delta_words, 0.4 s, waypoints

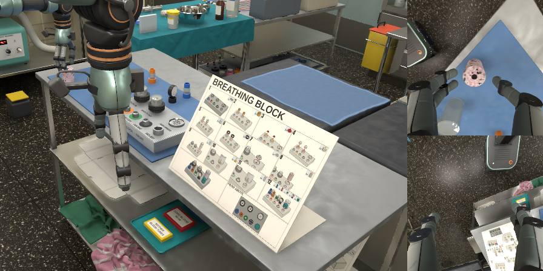R -116 372 565, 0 100 0, -34 0 94, 126, tips 0 -75 146, 12 74 147, -12 74 147. L -489 644 1577, 0 100 0, 16 0 99, 62, tips 0 40 145, 12 -39 146, -12 -39 147. Base. Camera 736, 3 51 86, 100 -6 0

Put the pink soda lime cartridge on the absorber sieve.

R right 0 tipaway 0 L left 1 down 21 near 2 tipaway 0 close 16t500491500i500508500m500508500 B500500500
